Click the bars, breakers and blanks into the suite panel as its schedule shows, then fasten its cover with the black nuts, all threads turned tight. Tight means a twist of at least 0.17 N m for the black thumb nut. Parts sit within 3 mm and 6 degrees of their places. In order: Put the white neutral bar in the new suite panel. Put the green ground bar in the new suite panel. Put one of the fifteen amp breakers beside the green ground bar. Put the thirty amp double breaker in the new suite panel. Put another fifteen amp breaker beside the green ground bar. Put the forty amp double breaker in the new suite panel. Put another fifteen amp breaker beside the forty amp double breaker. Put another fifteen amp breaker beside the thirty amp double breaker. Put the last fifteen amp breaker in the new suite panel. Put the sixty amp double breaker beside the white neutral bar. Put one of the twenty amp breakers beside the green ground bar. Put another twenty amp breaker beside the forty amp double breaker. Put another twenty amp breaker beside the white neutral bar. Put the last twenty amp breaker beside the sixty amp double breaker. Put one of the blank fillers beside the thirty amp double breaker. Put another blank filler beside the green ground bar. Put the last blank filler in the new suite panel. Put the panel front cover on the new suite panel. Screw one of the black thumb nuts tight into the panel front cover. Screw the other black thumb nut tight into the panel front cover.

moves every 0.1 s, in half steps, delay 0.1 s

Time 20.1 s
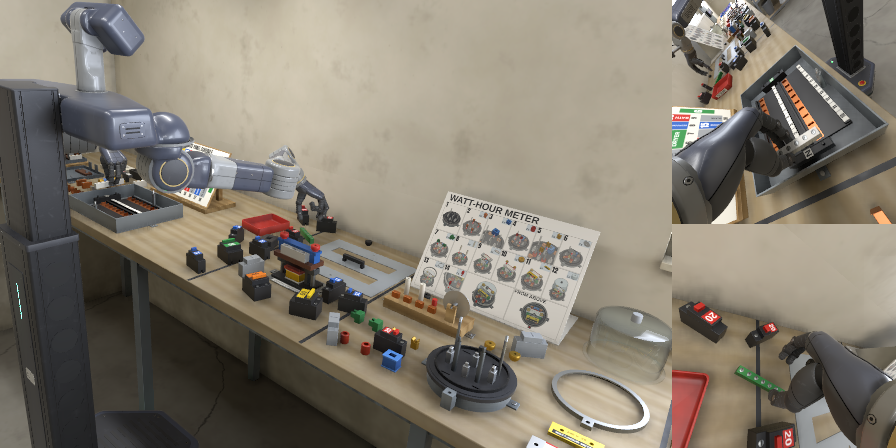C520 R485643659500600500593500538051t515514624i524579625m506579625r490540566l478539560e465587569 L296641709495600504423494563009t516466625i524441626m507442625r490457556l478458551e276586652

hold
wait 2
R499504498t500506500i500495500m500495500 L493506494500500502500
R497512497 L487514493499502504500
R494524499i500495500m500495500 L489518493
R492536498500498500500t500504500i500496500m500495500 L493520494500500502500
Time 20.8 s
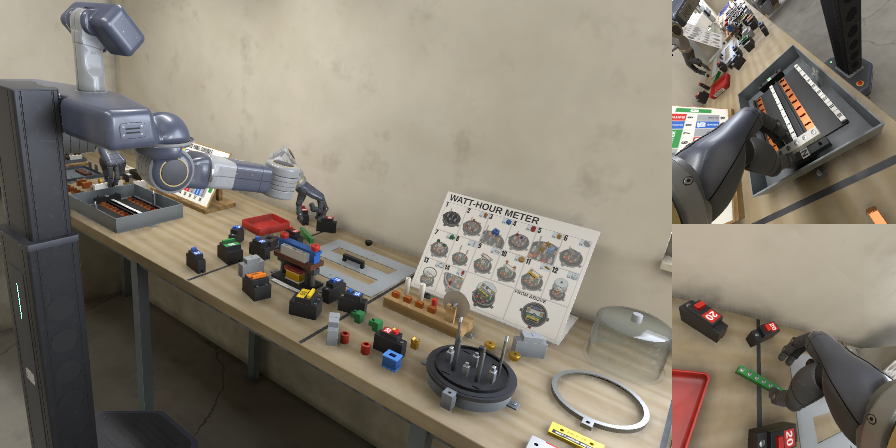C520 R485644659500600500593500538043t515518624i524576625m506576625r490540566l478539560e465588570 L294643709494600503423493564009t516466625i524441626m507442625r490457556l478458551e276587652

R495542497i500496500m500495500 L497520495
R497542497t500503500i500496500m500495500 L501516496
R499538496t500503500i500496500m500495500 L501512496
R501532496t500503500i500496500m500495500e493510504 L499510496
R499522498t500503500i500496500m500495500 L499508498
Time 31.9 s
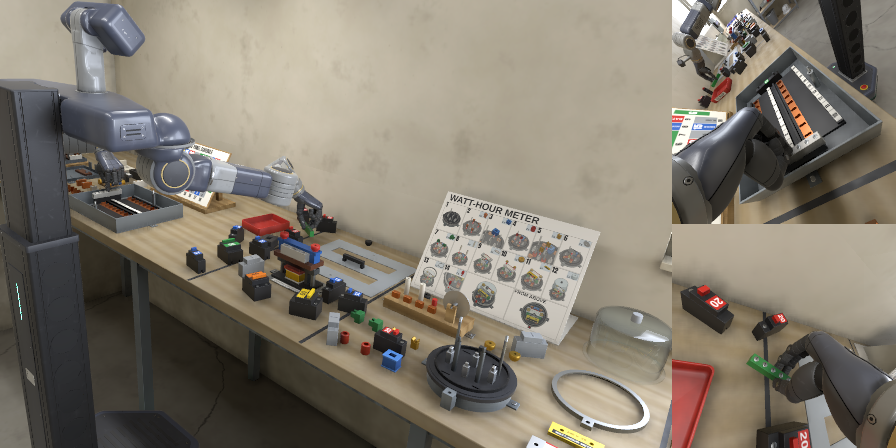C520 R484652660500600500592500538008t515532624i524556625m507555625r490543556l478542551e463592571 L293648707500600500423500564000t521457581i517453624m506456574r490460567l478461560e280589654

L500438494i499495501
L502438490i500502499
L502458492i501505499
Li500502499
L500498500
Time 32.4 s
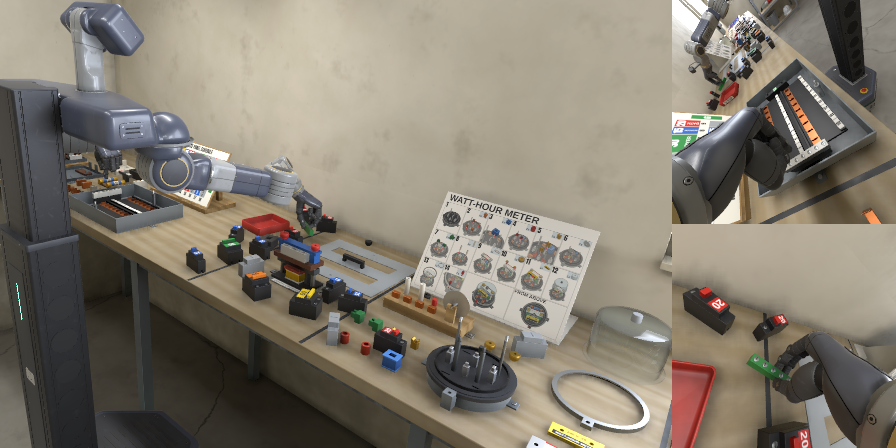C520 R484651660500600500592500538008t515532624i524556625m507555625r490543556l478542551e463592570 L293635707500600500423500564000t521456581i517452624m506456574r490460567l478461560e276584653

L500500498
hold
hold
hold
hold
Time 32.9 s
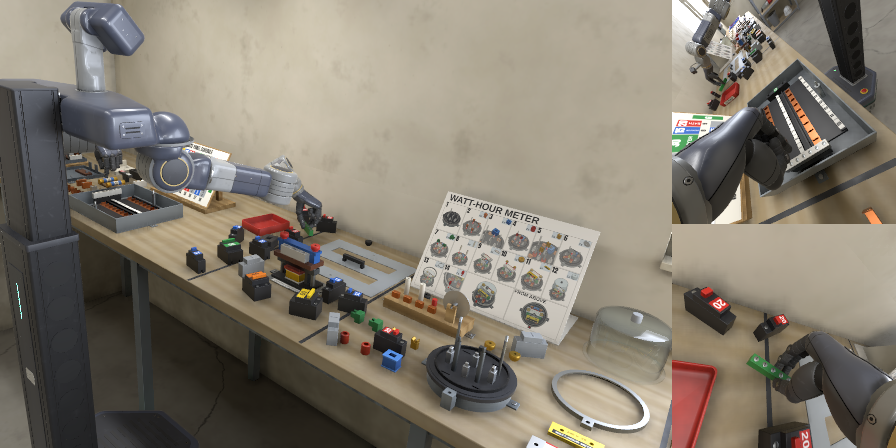C520 R483651660500600500592500538008t515532624i524556625m507555625r490543556l478542551e463592570 L293635708500600500423500564000t521456581i517452624m506456574r490460567l478461560e276584653

L501502496
hold
hold
hold
Lt500499502i500497501m500500501
Rm498483490 Lt499501517i499483504m499499511
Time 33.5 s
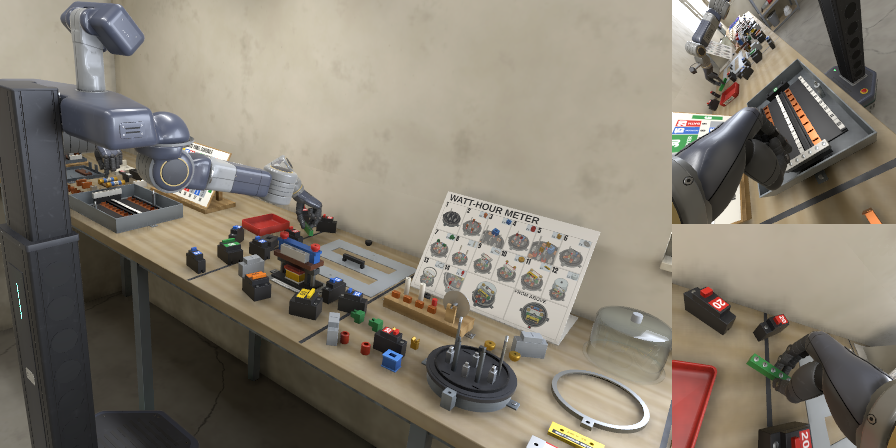C520 R483651660500600500592500538008t515532624i524556625m507555625r490543556l478542551e463592570 L293635707500600500423500564000t521456581i517452624m506456574r490460567l478461560e276584652

Lt496519538i501463504m499490532
Lt495542540i502452500m499461546
Lt495552524i506462496m501441537l501500500
Lt498536507i505478496m501455518
Lt499519498i505491497m501472502
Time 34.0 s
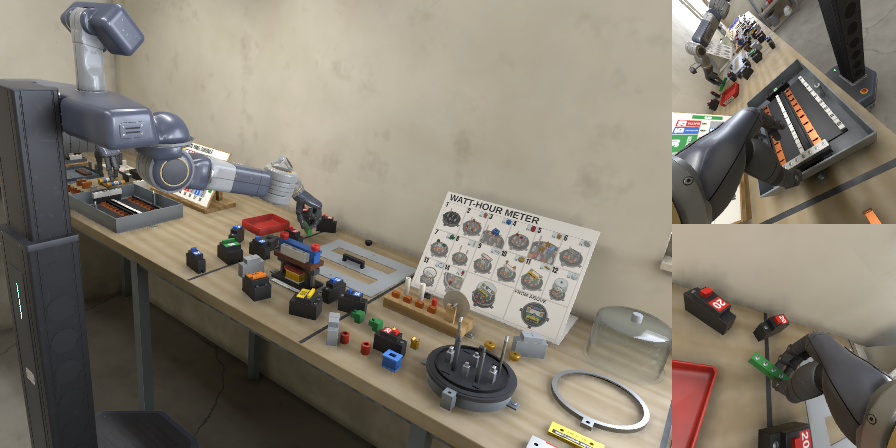C520 R483651660500600500592500538008t516532624i523556625m504554625r490543556l478542551e463592570 L293635707500600500423500564079t516500625i520402626m505411625r490460567l478461560e276584652

Lt500507498
hold
Li500499500m500498500
Lt500501500
hold
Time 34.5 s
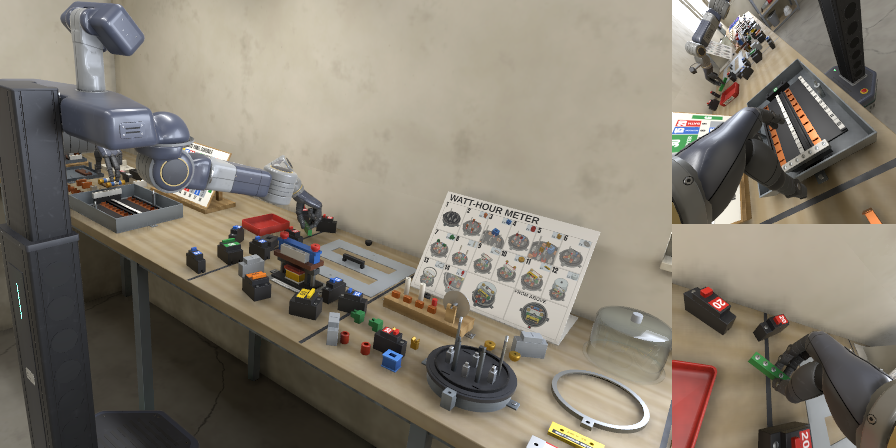C520 R483651660500600500592500538008t516532624i523556625m504554625r490543556l478542551e463592570 L293635707500600500423500564096t515512623i524394624m506394625r490460567l479461560e276584652

hold
hold
Rt501529488
hold
hold
hold
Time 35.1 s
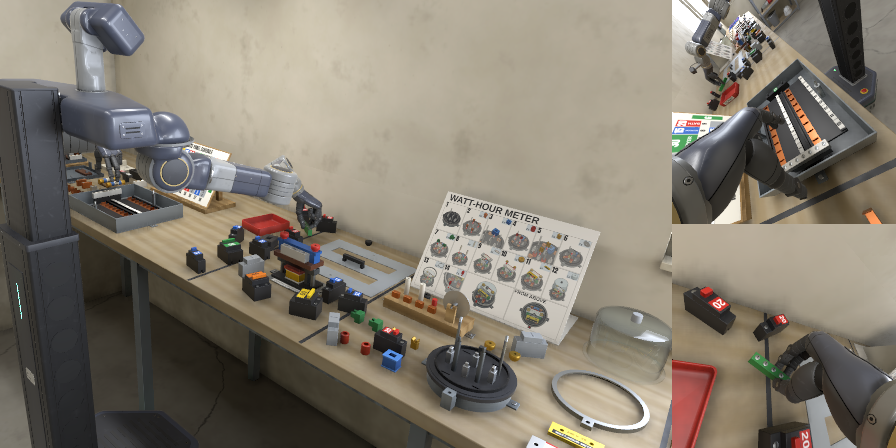C520 R483651660500600500592500538008t515532624i523556625m504554625r490543556l478542551e463592570 L293635707500600500423500564096t515512623i524394624m506393625r490460567l479461560e276584652

hold
hold
Rt501528489
hold
hold
hold
hold
hold
hold
Rt500528489
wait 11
Rt499528489
hold
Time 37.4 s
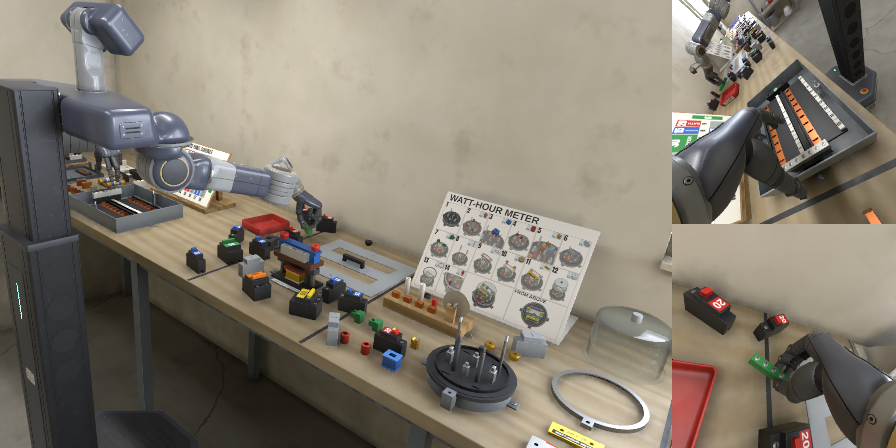C520 R483651660500600500592500538008t515532624i523556625m504554625r490543556l478542551e463592570 L293635707500600500423500564096t515512623i524394624m506393625r490460567l479461560e276584652

hold
hold
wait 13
Ri498489495
hold
hold
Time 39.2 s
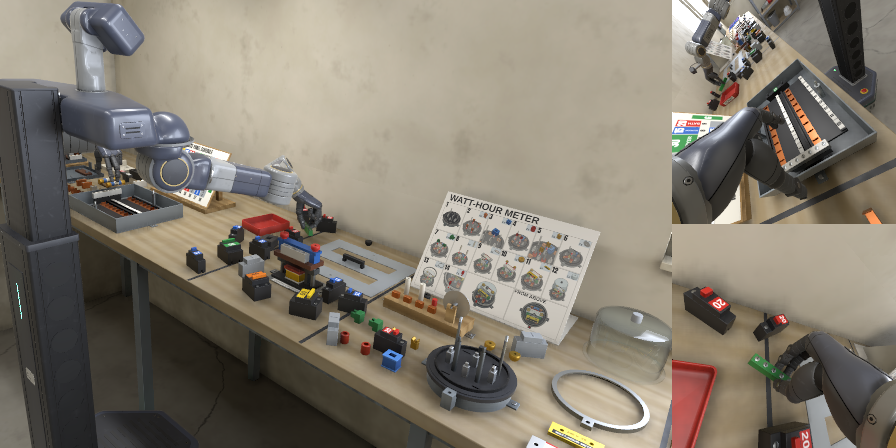C520 R483651660500600500592500538008t514531624i523555625m504554625r490543556l478542551e463592570 L293635707500600500423500564096t515512623i524394624m506393625r490460567l479461560e276584652

hold
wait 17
Rt501529488m501484490
hold
hold
hold
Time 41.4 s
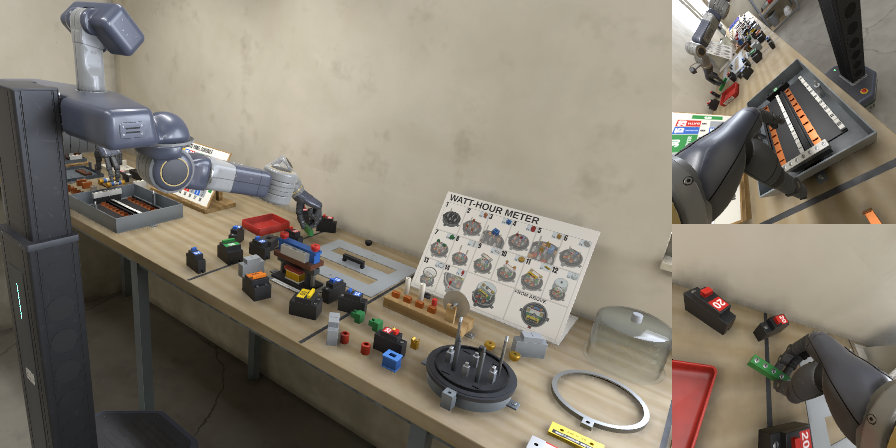C520 R483651660500600500592500538008t513531625i523555624m505554625r490543556l478542551e463592570 L293635707500600500423500564096t515512623i524394624m506393625r490460567l479461560e276584652

Rt502529488m500485491
hold
Rm500484491
Rm502483490
hold
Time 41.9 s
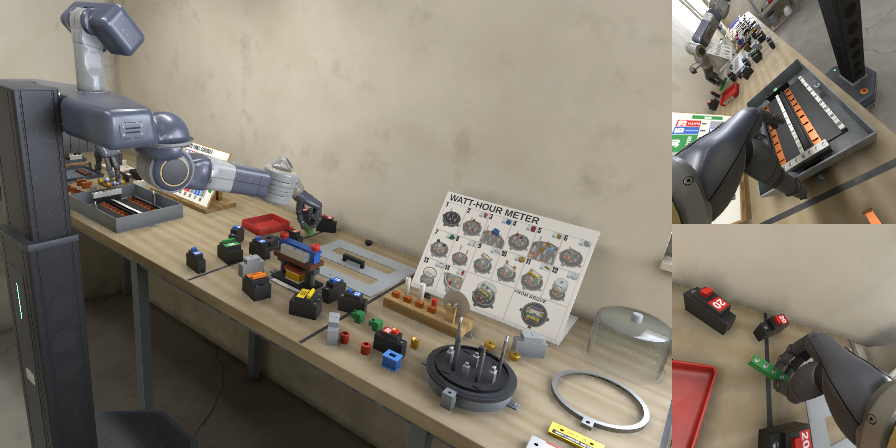C520 R483651660500600500592500538008t513531624i523555625m504554624r490543556l478542551e463592570 L293635707500600500423500564096t515512623i524394624m506393625r490460567l479461560e276584652

Rm498486492
hold
hold
hold
hold
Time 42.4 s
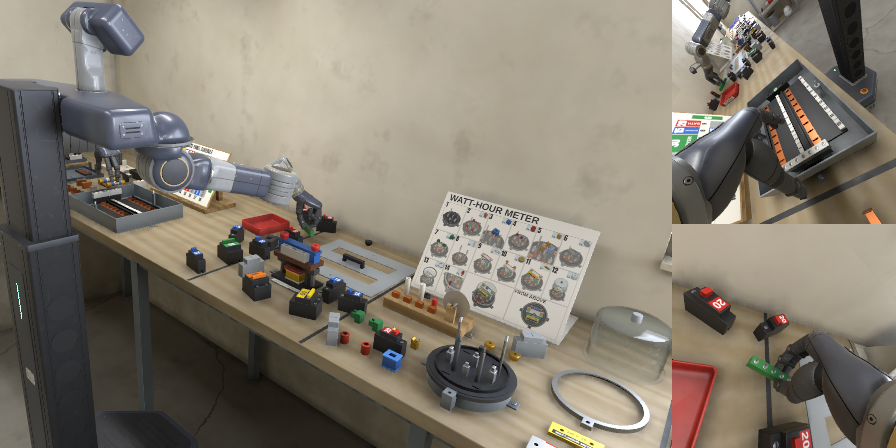C520 R483651660500600500592500538008t513532624i524555624m507555625r490543556l478542551e463592570 L293635707500600500423500564096t515512623i524394624m506393625r490460567l479461560e276584652

hold
hold
hold
Rt503529488m498485491
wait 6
Rt504529488
hold
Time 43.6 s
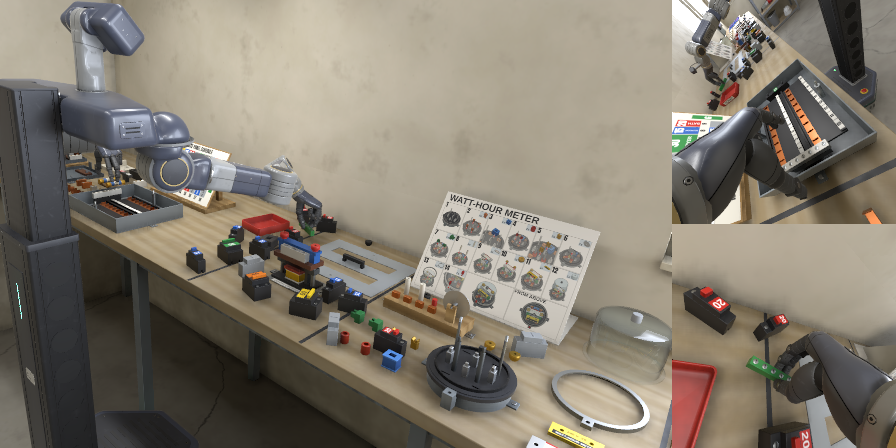C520 R483651660500600500592500538008t514532624i524555624m508555625r490543556l478542551e463592570 L293635707500600500423500564096t515512623i524394624m506393625r490460567l479461560e276584652

hold
hold
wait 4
Rt505529488m497484491
hold
hold
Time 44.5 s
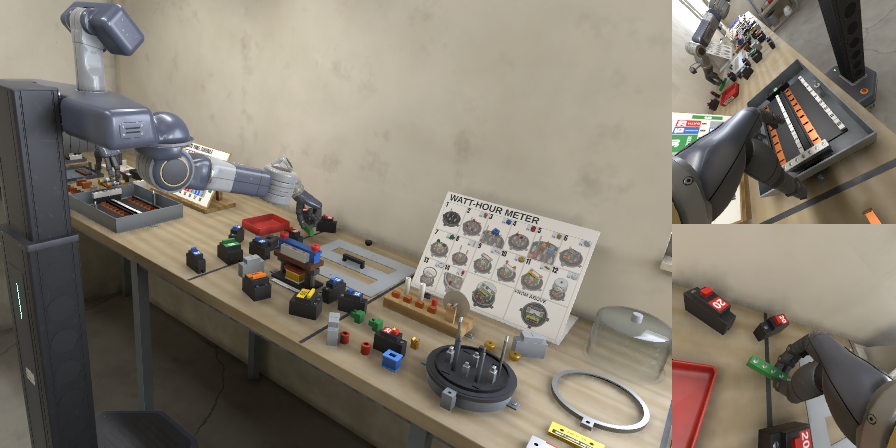C520 R483651660500600500592500538008t515532624i524555624m508555625r490543556l478542551e463592570 L293635707500600500423500564096t515512623i524394624m506393625r490460567l479461560e276584652

hold
hold
hold
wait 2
Lt500490501i500508501m500506500
Lt500483501i500515501m500513500
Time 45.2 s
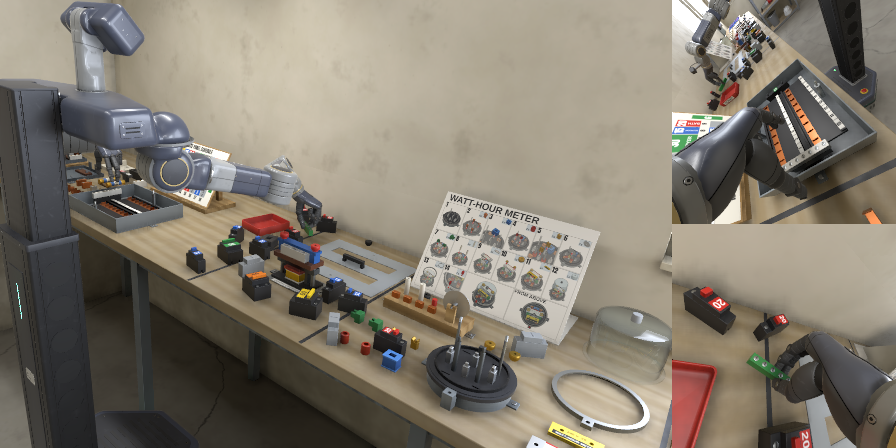C520 R483651660500600500592500538008t516532624i524555625m509554624r490543556l478542551e463592570 L293635707500600500423500564096t515512623i524395624m506394625r490460567l479461560e276584652

L499500496i500514500m500513500
Rt502530488i497490497 L499502496501500502500t500487500i500511500m500512500
L501504496t500486500i500512500m500512500
L501504496501500502500t500485500i500513500m500512500
L501506496503500503500t500487500i500512500m500512500
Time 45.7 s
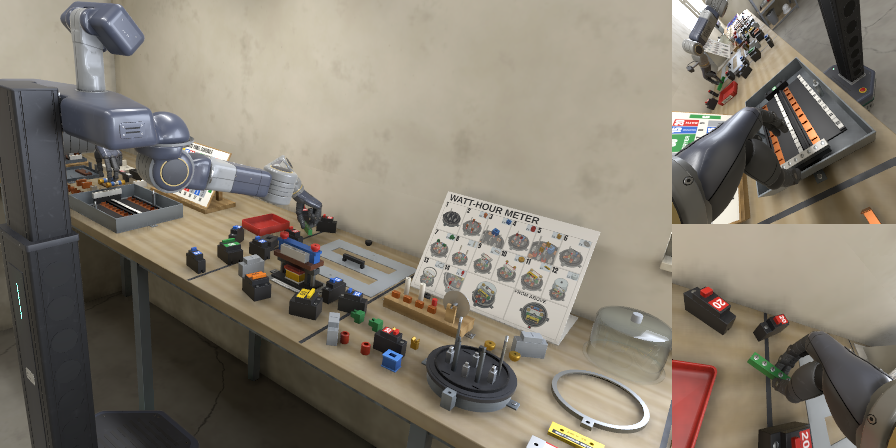C520 R483651660500600500592500538008t517532624i523556626m509554624r490543556l478542551e463592570 L293636707499600501423499564057t515488624i524417625m506414625r490460567l479461560e276584652

L501506496t500490500i500512500m500512500
L501504496501500502500t500492500i500512500m500512500
L501504496503500503500t500493500i500505500m500511500
L501506496503498503500t500498500i500504500m500505500e495496497
L499506496501498502500t500498500m500504500
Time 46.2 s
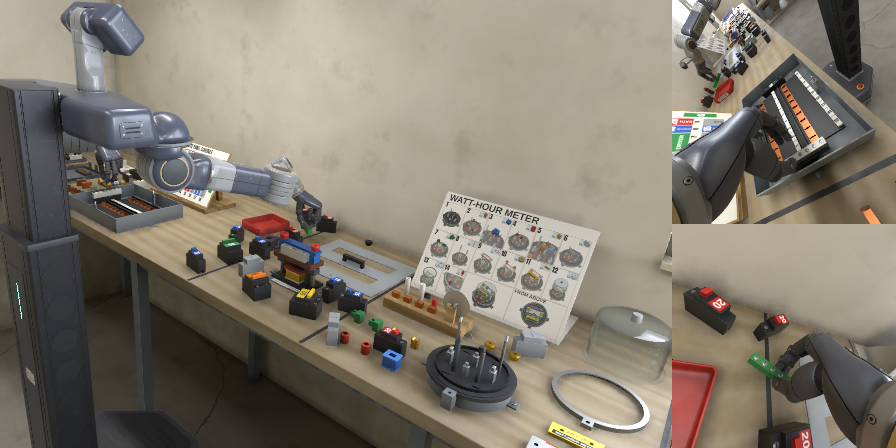C520 R483651660500600500592500538008t517532624i522556626m509554624r490543556l478542551e463592570 L293638707496600503423495564026t515473624i524433625m506432625r490460567l479461560e275586651

L499504496501500502500t500492498i499506499m500504499r500499499l500500499
L501506496503500503500t500499500i500501500m500502500l501500500
L501506496503500503500t501489497i499506498m500505498r500500499l500500499
L501506496503500503500t500503501i501498500m500499500r500500501l500500501
L501506496
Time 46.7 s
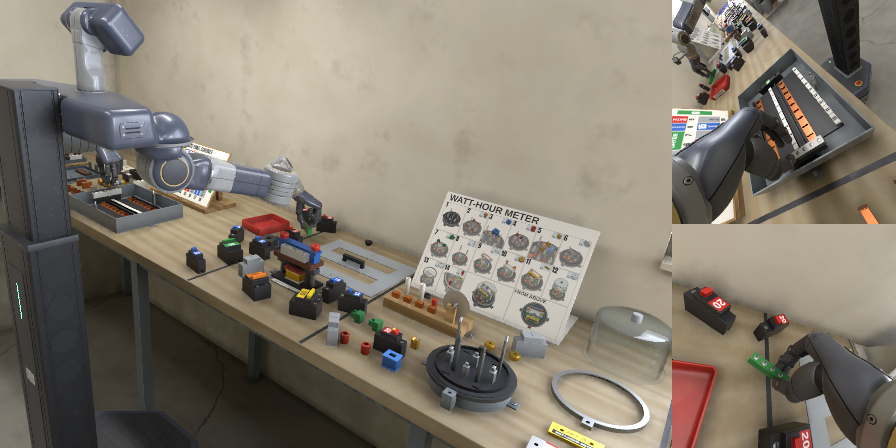C520 R483651660500600500592500538008t517532624i522556626m509554624r490543556l478542551e463592570 L293640707494600505423492563013t516466623i523438624m506437624r490460566l479461559e273586650

L501506496501500502500
L501506496501500502500
L501506496503498503500r500500499
Rt501529488i499489495 L501506496503498503500
L499504496
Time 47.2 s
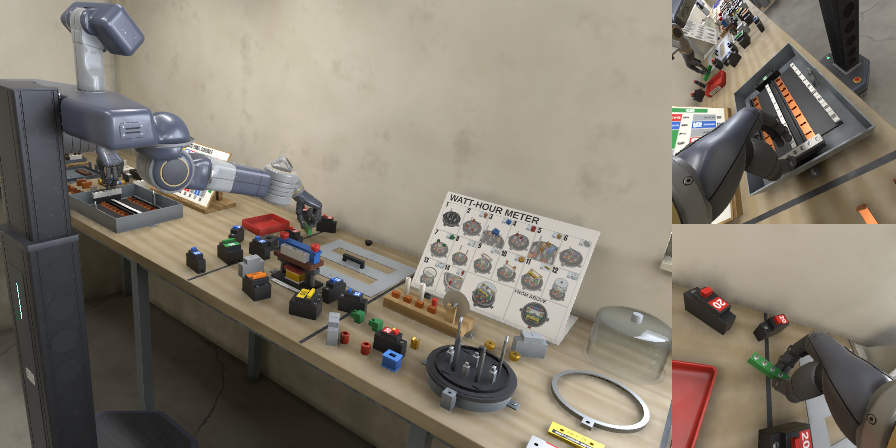C520 R483651660500600500592500538008t517532624i522556626m509554624r490543556l478542551e463592570 L293643707491599507423489563021t515472624i524435625m506435625r490460566l479461560e272587649

L499504496501500502500
L501506496503500503500
Ri498490496
L500502498
L500506498
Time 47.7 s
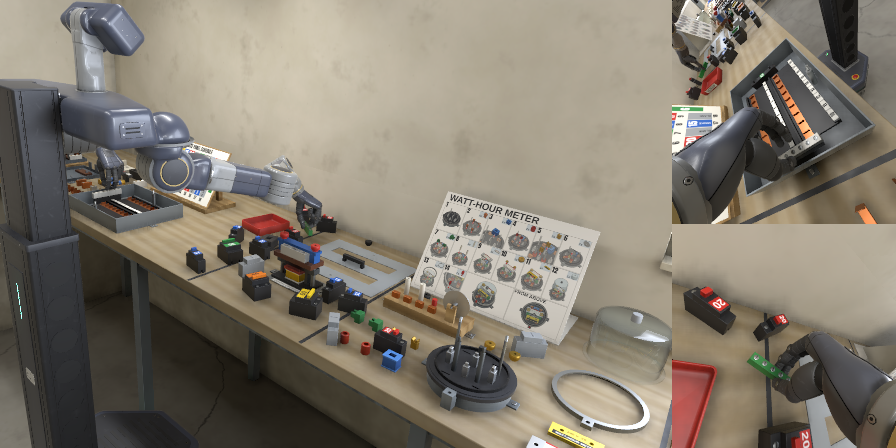C520 R483651660500600500592500538008t517532624i523556625m509555625r490543556l478542551e463592570 L293644707489599509423486562022t515472624i524435625m506435625r490460566l479461560e271588648

L501512496
L499514496
L499514496
L500514498
L500514498
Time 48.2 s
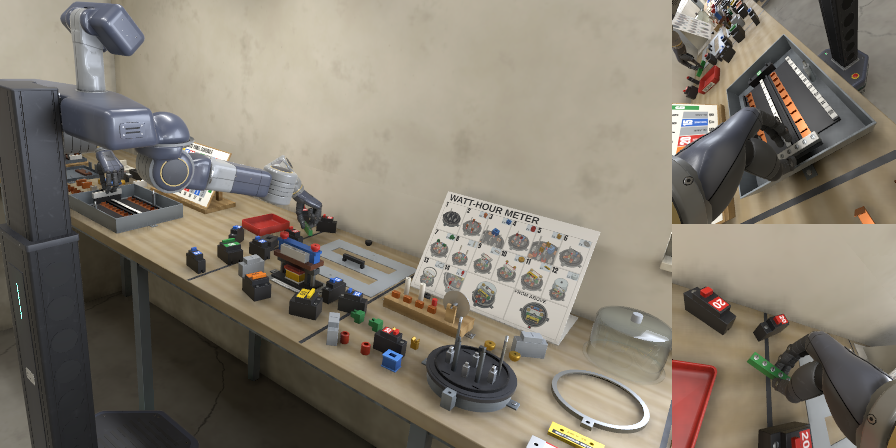C520 R483651660500600500592500538008t517532624i523556625m509555625r490543556l478542551e463592570 L292648707489599508423487562022t515472624i524435625m506435625r490460566l479461560e272589648

L501512496
L499508496
L499504498
Rt500529488i498491497m496483491 Lt499502500
hold
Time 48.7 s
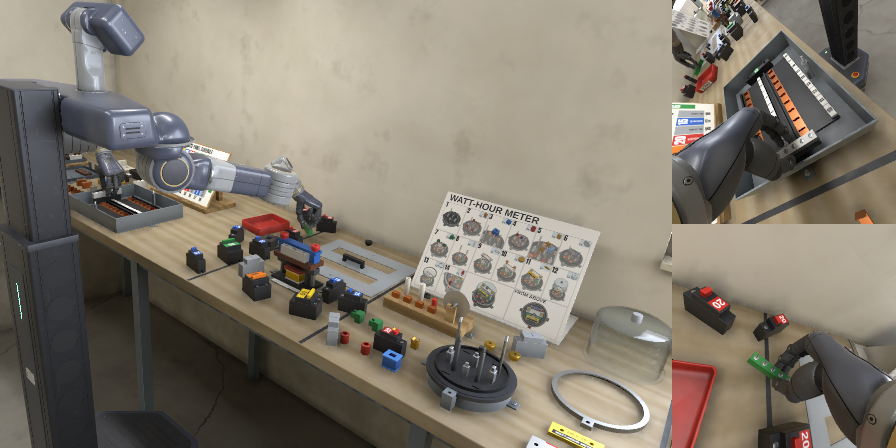C520 R483651660500600500592500538008t516532624i523556625m509555625r490543556l478542551e463592570 L293651707489599509423486562020t515470624i524435625m506435625r490460566l479461560e273591648

Lt499503501
Lt500499501i500503501m500503501
Lt500497501m500504501
L498498500t500496500i500505500m500504500
Li500507500m500505500
